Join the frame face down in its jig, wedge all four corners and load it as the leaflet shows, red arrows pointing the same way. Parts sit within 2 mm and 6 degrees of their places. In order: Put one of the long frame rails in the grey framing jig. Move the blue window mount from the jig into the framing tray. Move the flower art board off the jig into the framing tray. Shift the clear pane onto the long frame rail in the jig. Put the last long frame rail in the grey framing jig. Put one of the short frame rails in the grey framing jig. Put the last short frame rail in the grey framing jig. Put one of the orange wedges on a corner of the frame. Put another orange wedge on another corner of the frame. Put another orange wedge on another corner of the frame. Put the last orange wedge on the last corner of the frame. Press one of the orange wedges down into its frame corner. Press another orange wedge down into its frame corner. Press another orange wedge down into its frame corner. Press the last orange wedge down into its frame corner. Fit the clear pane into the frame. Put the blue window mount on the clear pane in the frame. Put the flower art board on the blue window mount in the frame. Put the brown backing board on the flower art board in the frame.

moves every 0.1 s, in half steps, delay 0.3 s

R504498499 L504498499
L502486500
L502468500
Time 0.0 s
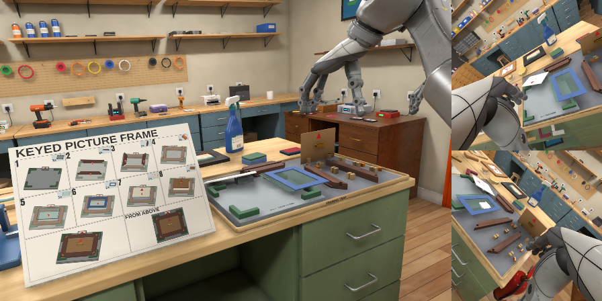C516 R655545476500600500433500574104t509490633i525612635m507613635r489613631e736502517 L558528416500600500567500426104t509510633i525388635m506387635r489387631e575525322

L502454500
L502450500e493468511
L502462502e495468507
L502480500e498484500
hold
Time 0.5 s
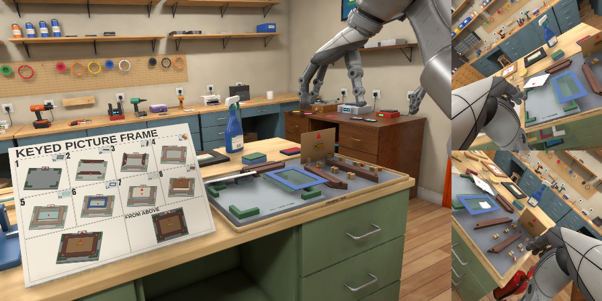C516 R655544476500600500433500574104t509490633i525612635m507613635r489613631e736502516 L558520416500600500567500426104t509510633i525388635m506387635r489387631e574520324

hold
hold
hold
hold
L506496501
L506494501
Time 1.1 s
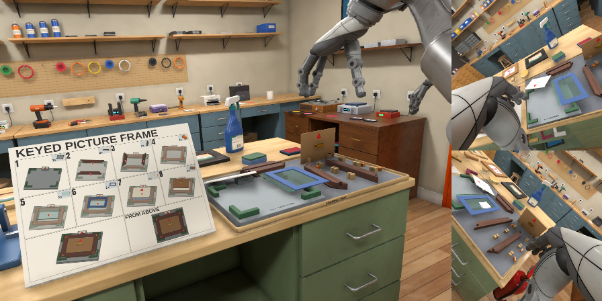C516 R655544476500600500433500574104t509490633i525612635m507613635r489613631e736502516 L558518416500600500567500426104t509510633i525388635m506387635r489387631e574518324

L506496499
hold
L504498499
R502498500
R502490500e500494500 L504488499e499490506
R502472500e500478500 L504472499e501474504
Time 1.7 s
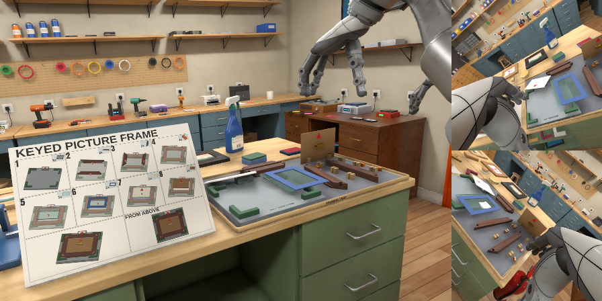C516 R655544476500600500433500574104t509490633i525612635m507613635r489613631e736502517 L558518416500600500567500426104t509510633i525388635m506387635r489387631e574518324

R504456499e500460500 L504454499e499460504
R504448499e500454500 L504446499e499454506
R504448499e500454500 L504446497e499454508
R504452499e500458500 L502452500e499456506
R504466499e500466500 L502466500e500466502
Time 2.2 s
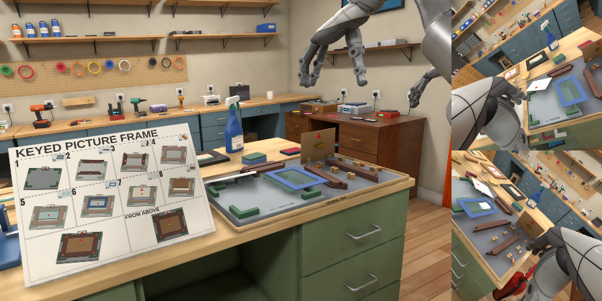C516 R655537476500600500433500574104t509490633i525612635m507613635r489613631e736495516 L558510416500600500567500426104t509510633i525388635m506387635r489387631e574510324

Le500482502
R502496500 L504494499
hold
hold
hold
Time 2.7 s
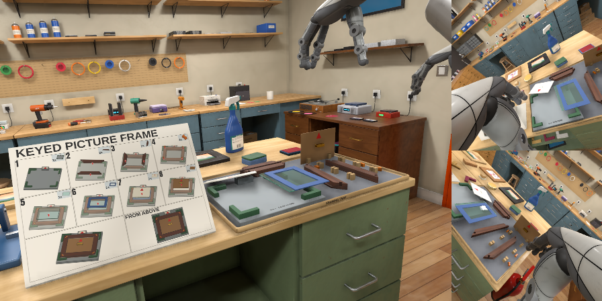C516 R655530476500600500433500574104t509490633i525612635m507613635r489613631e736488517 L558503416500600500567500426104t509510633i525388635m506387635r489387631e574503324

hold
B502504499
L504498499 B506510497
B512518494
B517525491
B521532489
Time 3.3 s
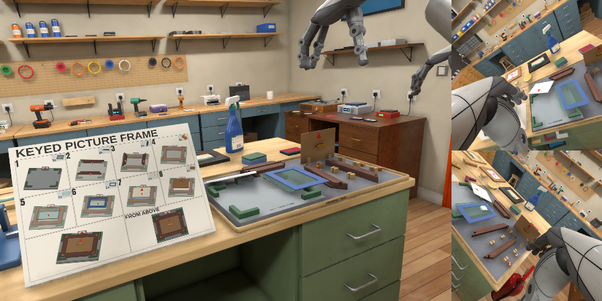C516 R655530476500600500433500574104t509490633i525612635m507613635r489613631e734488516 L558502416500600500567500426104t509510633i525388635m506387635r489387631e572503324

B524538487
B528544485
B532549483
B535553482
B537557481
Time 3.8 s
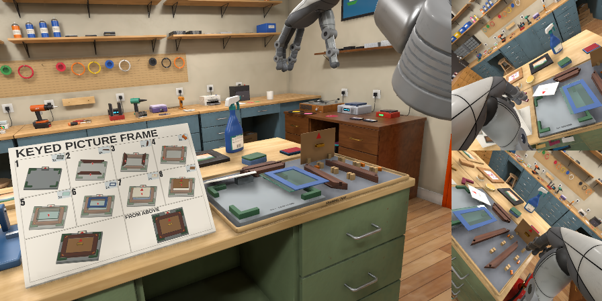C516 R640530476500600500436500577104t509490633i525612635m507613635r489613631e720488512 L541503420500600500564500423104t509510633i525388635m506387635r489387631e550503328

B538559480
B540561479
B540561479
B540561479
B539560480
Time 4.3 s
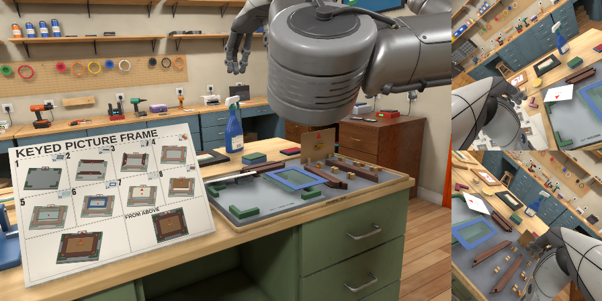C516 R614530476500600500441500581104t509490633i525612635m507613635r489613631e695488507 L510503428500600500559500419104t509510633i525388635m506387635r489387631e512503335

B538558480
B535554481
B533550483
B529545485
B526540486
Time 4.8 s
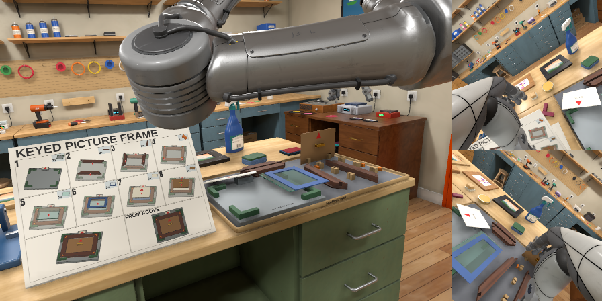C516 R585530479500600500447500585104t509490633i525612635m507613635r489613631e670487504 L478503438500600500553500415104t509510633i525388635m506387635r489387631e474503346

B522534488
B518528491
B513520493
B508512496
B503505498
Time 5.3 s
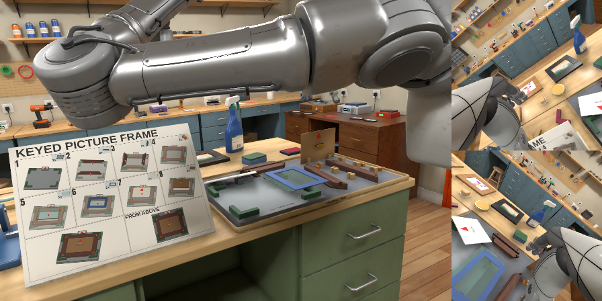C516 R566530482500600500452500588104t509490633i525612635m507613635r489613631e653487503 L457503447500600500548500412104t509510633i525388635m506387635r489387631e450503354

hold
hold
hold
hold
hold
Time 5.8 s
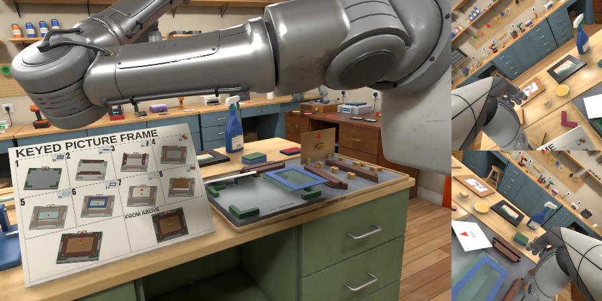C516 R563530483500600500453500588104t509490633i525612635m507613635r489613631e650487503 L454503449500600500547500412104t509510633i525388635m506387635r489387631e446503355

hold
hold
hold
hold
Rr500491501
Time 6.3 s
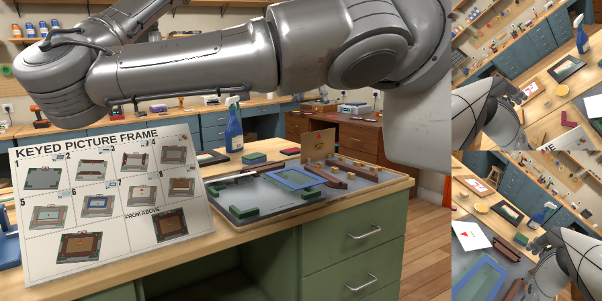C516 R562530483500600500453500588104t509490633i525612635m507613635r489613631e650488503 L453503449500600500547500412104t509510633i525388635m506387635r489387631e446503355

Rr499460495
Ri501500500r500434467
Rr500445446
Rr502474452
Rr501496473
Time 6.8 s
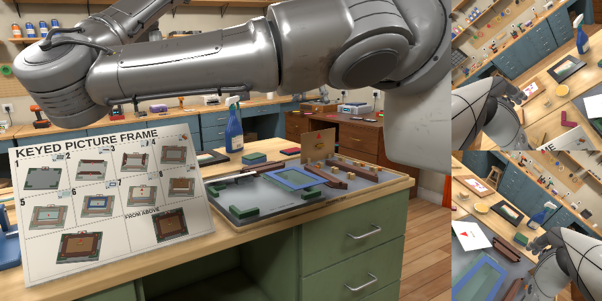C516 R562530483500600500453500588104t509490633i525612635m507613635r488584630e650488503 L453503449500600500547500412104t509510633i525388635m506387635r489387631e446503355

hold
Rr500500495
R504508501500508500500t501505501i500496501m500497500
R509524507500522500500t501509501i500493501m500493500e490506501
R514538510500534500500t502511500i500490500m500490500e484496500
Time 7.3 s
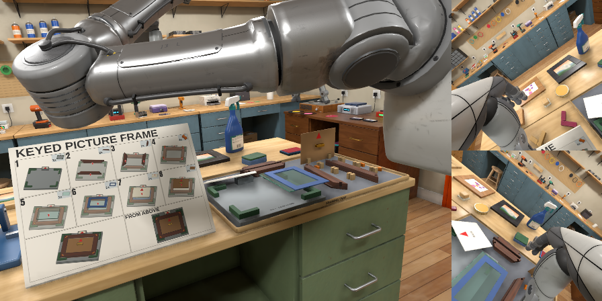C516 R562530483500600500453500588104t509490633i526612635m507613635r489543573e650487503 L453503449500600500547500412104t509510633i525388635m506387635r489387631e446503355

R514540510500538500500t502510500i500490500m500489500e482488501
R514540510500538500500t502509500i500491499m500489500e476490499
R514540510502536500500t502509500i500491500m500489500e476490499
R514540510502536500500t502510500i500490500m500490500e474492500
R516540510500538500500t502511500i500489500m500490500e476494499
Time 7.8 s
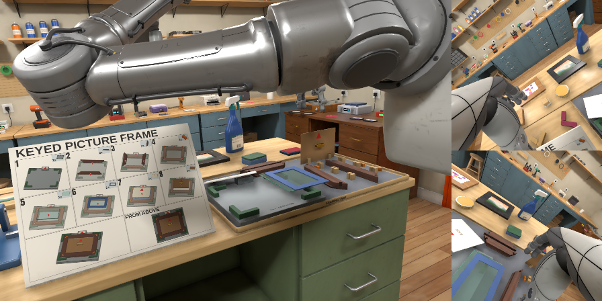C516 R564538485500600499475501597080t511503634i526599636m506600635r489543571e646486503 L453503449500600500547500412104t509510633i525388635m506387635r489387631e446503355

R514538510500538500500t502510500i500489500m500489500e471490498
R514542510500538500500t500506500i500498500m500496500e471494498
R514540512500536500500t500498500i500499500e473498498
R514540510500536500500t500499500i500498500m500498500e469498496
R514540510500538500500t500503500e469500496
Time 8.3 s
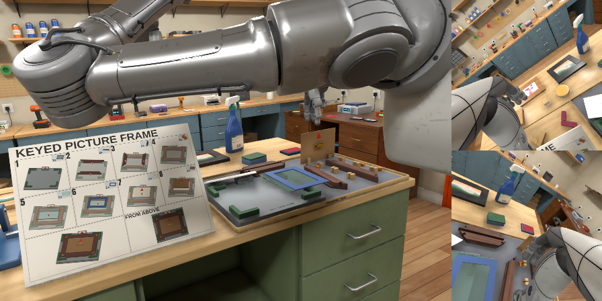C516 R567549488500600500509500600048t513519634i526583636m506584635r489543571e639484503 L453503449500600500547500412104t509510633i525388635m506387635r489387631e446503355

R514540510502538500500t501515498i499493499m500493498r500501498e471502498
R514540510500536500500t500502500i500499500m500499500r500501500e471502496
R514540510500536500500i500501500r500500501e475502497
R514540510500536500500e477504497
R514538512500538500500e477506497
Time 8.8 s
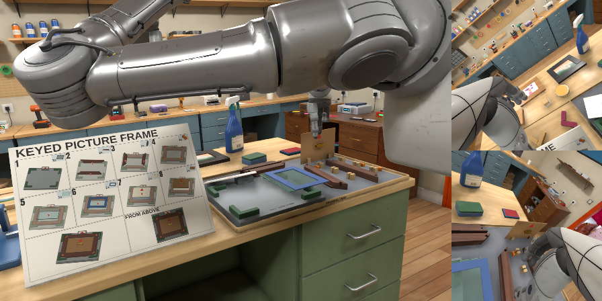C516 R570560492500600500542500591037t515526633i525579635m506579634r489544570e632484502 L453503449500600500547500412104t509510633i525388635m506387635r489387631e446503355

R514540512500538500500e473506496
R514540510500536500500e475504495
R514540510500536500500e475508495
R514540510500538500500e484520498
R514538512500538500500e490530499
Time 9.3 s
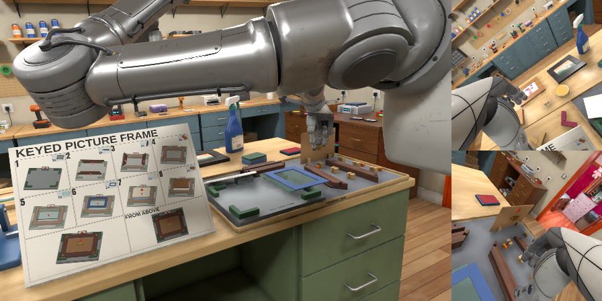C516 R573571495500600500570500572044t514521634i525581635m506581635r489543571e626484501 L453503449500600500547500412104t509510633i525388635m506387635r489387631e446503355

R516542510500536500500
R514540510500536500500 L504498499
R514540510500536500500
R511532508500530502500
hold
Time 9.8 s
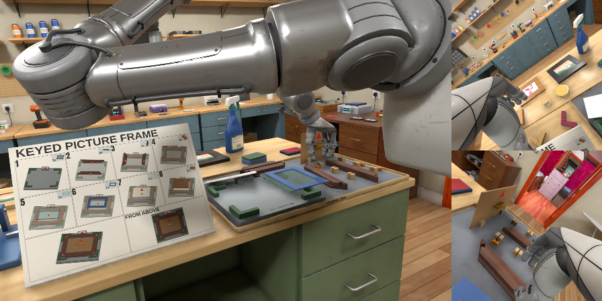C516 R576582498501600500590500544044t514521634i525581635m506581635r489543571e624492501 L453503449500600500547500412104t509510633i525388635m506387635r489387631e446503356

hold
hold
hold
hold
R506498499
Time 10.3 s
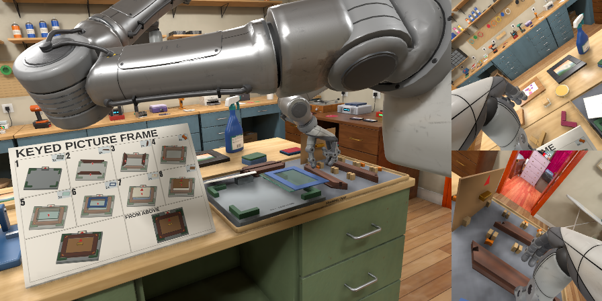C516 R577587499500600500596500529044t514521634i525581635m506581635r489543571e625496501 L453503449500600500547500412104t509510633i525388635m506387635r489387631e446503355

hold
hold
hold
R502510500
R502524500
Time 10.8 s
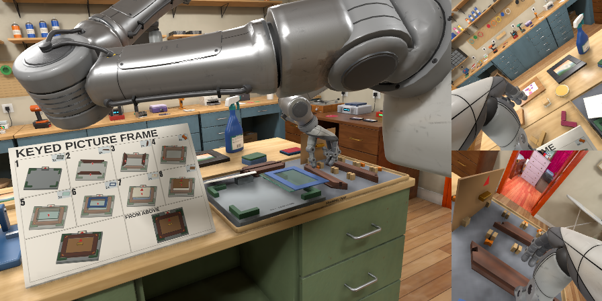C516 R577587499500600500596500529044t514521634i525581635m506581635r489543571e625496501 L453503449500600500547500412104t509510633i525388635m506387635r489387631e446503356

R502532500
R502530500500500500500
R502528498
R504524497
R504514497
hold
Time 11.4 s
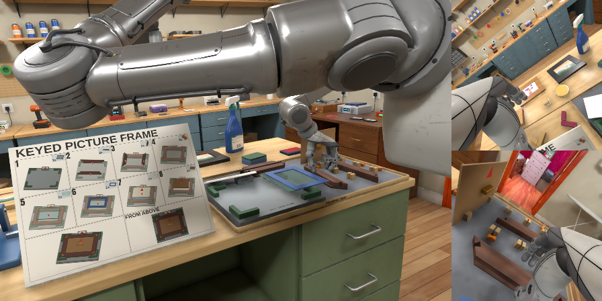C516 R577594500500600500596500529044t514521634i525581635m506581635r489543571e623501500 L453503449500600500547500412104t509510633i525388635m506387635r489387631e446503356

hold
R502498500t500502500i500498500m500498500
Rt501505500i500495500m500495500
Ri500495500
Rt501504500i500495500m500495500
Rt501504500i500495500m500495500
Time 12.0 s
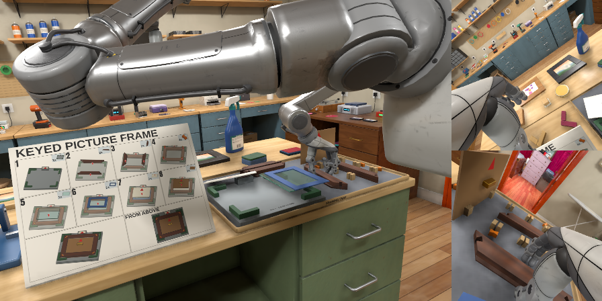C516 R577596499500600500596500529042t514522634i525580635m506580635r489543571e623502500 L453503449500600500547500412104t509510633i525388635m506387635r489387631e446503356

Ri500495500m500495500
Rt501503500i500495500m500495500
Rt500501500i500495500m500498500
Rt500505499i500497499m500498499
Rt502518496i499493498m500493497r500501497
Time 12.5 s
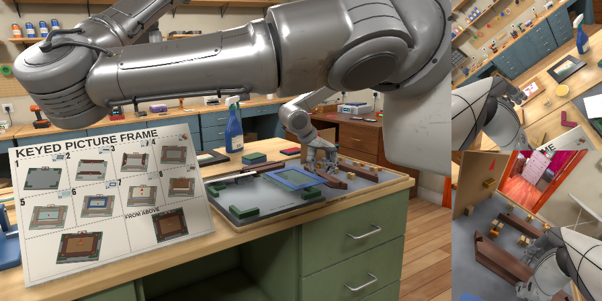C516 R577596499500600500596500529028t515527634i526572636m506572636r489543571e623502500 L453503449500600500547500412104t509510633i525388635m506387635r489387631e446503356

Rt503529491i498488496m500488495r500500497
Rt503531489i498486495m500486494r500500497
Rt503531489i498484495m499484494r500500497
Rt503530489r500500497
Rt503530489r500500497
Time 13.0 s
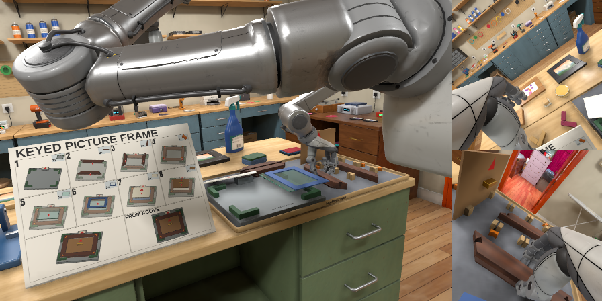C516 R577596499500600500596500529024t515530634i526570635m507571635r489544569e623502500 L453503449500600500547500412104t509510633i525388635m506387635r489387631e446503356

Rt503531489r500501497
Rt503531489r500501497
Rt503531489r500501497
Rt503531489r500501497 Lt499504499i500495498m500498499
Rt503531489 Lt498513494i500486493m500489494r500494497
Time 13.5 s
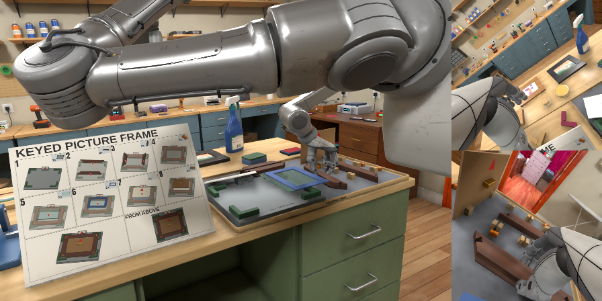C516 R577596499500600500596500529024t515530634i526570635m506570635r489544564e623502500 L453503449500600500547500412104t509510633i525388635m506387635r489387631e446503356

Rt503531489r500501499 Lt498522488i500475483m500480487r500486492
Rt503531489r500501499 Lt498523486i500474479m500473481r500479485
Rt503531489 Lt498516489m500484486r500480484
Rt503531489 Lt499509493m500492492
Rt503531489 Lt500503496i500498497m500496495r500493493
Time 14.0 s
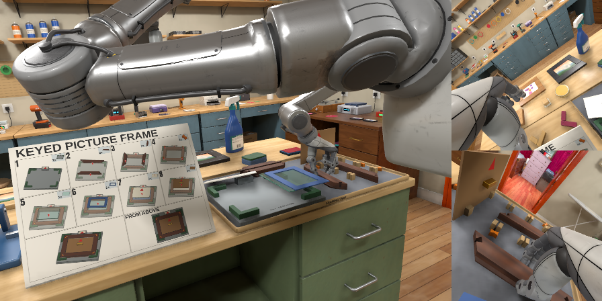C516 R577596499500600500596500529024t515530634i526570635m506570635r489546561e623502500 L453503449500600500547500412104t507527625i525369625m507372626r489377626e446503356

Rt503531489 Lt500502497m500497497r500495495
Rt503531489
R504496499t503531489 L508500499500502500500t500499500i500502502m500503502r500502502
R504482499t503531489 L527516506500510500500t500499501i500501500m500501500
R504464499t503531489 L548536513500522500500t499494504i500503502m500502501
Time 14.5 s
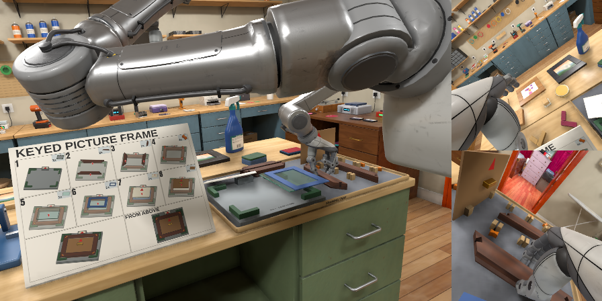C516 R577596499500600500596500529024t515530634i526570635m506570635r489546560e623502500 L453503449500600500547500412104t506539615i525358612m507357613r488358610e446503356

R508444503500504500500t503531489 L563550517500530500500t500499501i500502503m500502503
R520432509500506500500t503531489 L569554518500532500500t499497502i500501501m500501501
R546444524500514500500t503531489 L574558520500534500500t500502499i500499500m500500501
R570462539500522500500t503531489 L578560521502536500500i500501501m500501501
R585474546500526500500t503531489 L580562523502536500500i500501501m500501501
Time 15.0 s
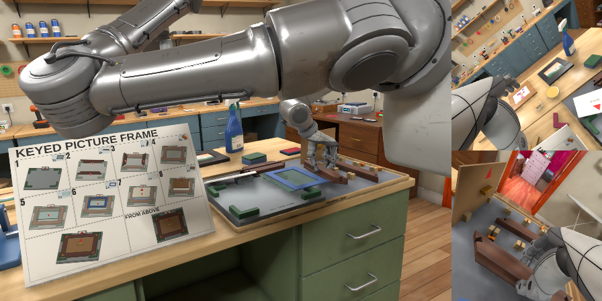C516 R578588500500600500596500527024t515530634i526570635m506570635r489546560e627496501 L463511452500600500532500405104t506536617i525361615m507360615r489361612e447510357

R587478546500528500500t503531489 L580562523500536500500
R585478546500528500500t503531489 L578562521500536500500
R583478547500526500500t503531489 L576562520500536500500
R581478545500526498500t503531489 L576562522500536500500
R577480542500524498500t502531489 L578562521500536500500
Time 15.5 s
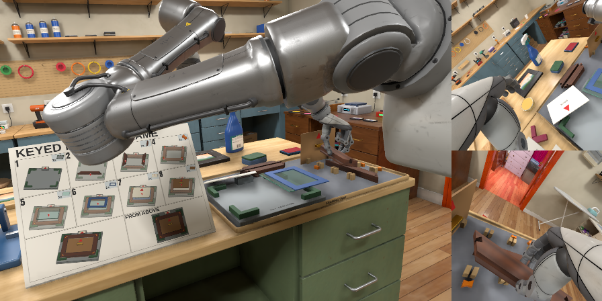C516 R597579511500600500600500507024t515530634i526570635m506570635r489546560e647490503 L483528458499600500500500400104t506538616i525362616m507361616r489361612e450522363

R565484533500520500500t502531489 L578562521502536498500
R550486525500516500500t502531489 L576562520502536498500
R528492512t502531489 L576562520500536500500
Rt502531489 L576562520500536500500
R502498500t502531489 L574562522502536500500
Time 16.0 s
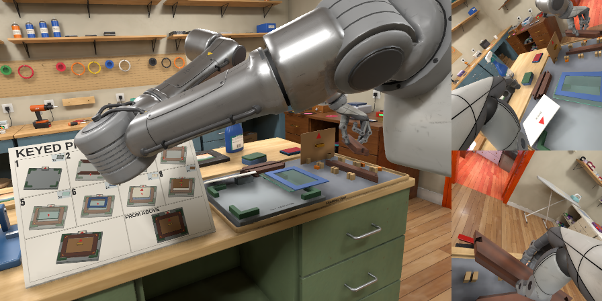C516 R616575522500600500599500486024t515530634i526570635m506570635r489546560e662487501 L502545464500600500468500405104t506538616i525362616m507361616r489361612e456533372

Rt502531489 L574564520502536500500
Rt502531489 L576562520502536500500
Rt502531489 L576560520502536498500
Rt502531489 L576562522500536500500
Rt502531489 L574562522500536500500
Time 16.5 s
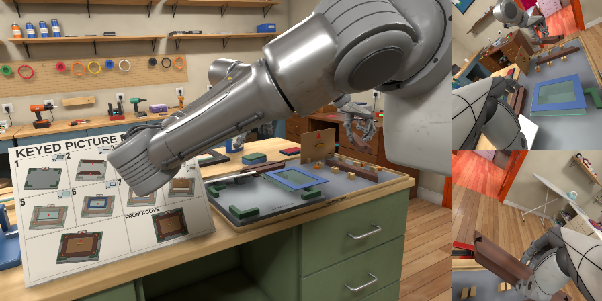C516 R618574523500600500599500484024t515530634i526570635m506570635r489546560e663486501 L522562470499600501439500421104t506538616i525362616m507361616r489361612e464542382

Rt502531489 L572558520502534500500e547526544
Rt502531489 L567556517502532500500e548526540
Rt502531489 L563552515502530500500
Rt502531489 L554544512502526500500
Rt502531489 L533524507502516498500
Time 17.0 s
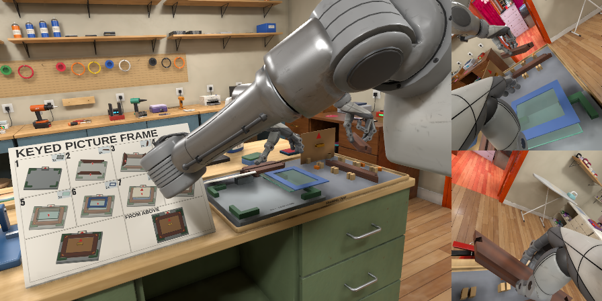C516 R618574523500600500599500484024t515530634i526570635m506570635r489546560e663486501 L541578477499600501417500445104t506538616i525362616m507361616r489361612e475549394

Rt502531489
Rt502531489 L500498498500500500500
Rt502531489 L497498496
Rt502531489
Rt502531489
